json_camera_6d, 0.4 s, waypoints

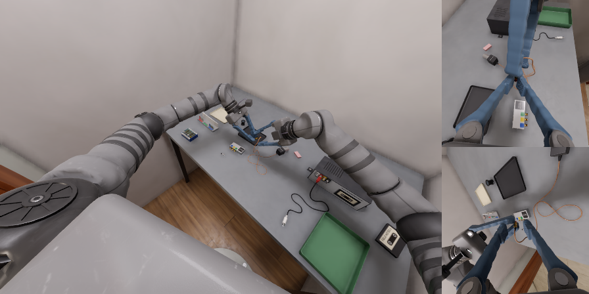R 178 -42 671, -43 10 90, 35 93 6, 38. L 155 -44 708, 60 76 26, -66 65 -39, 6. Camera 624, 0 -66 -75
{"right": {"position": [0.178, -0.042, 0.671], "rotation": [0.830, -0.341, 0.442, 0.351, 0.934, 0.061], "gripper": 0.038}, "left": {"position": [0.155, -0.044, 0.708], "rotation": [0.460, -0.062, -0.886, -0.657, 0.648, -0.386], "gripper": 0.006}}

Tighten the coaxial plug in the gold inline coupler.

{"right": {"position": [0.198, -0.054, 0.628], "rotation": [0.307, -0.915, 0.262, 0.845, 0.389, 0.366], "gripper": 0.056}, "left": {"position": [0.155, -0.063, 0.724], "rotation": [0.454, 0.025, -0.891, -0.682, 0.653, -0.329], "gripper": 0.000}}
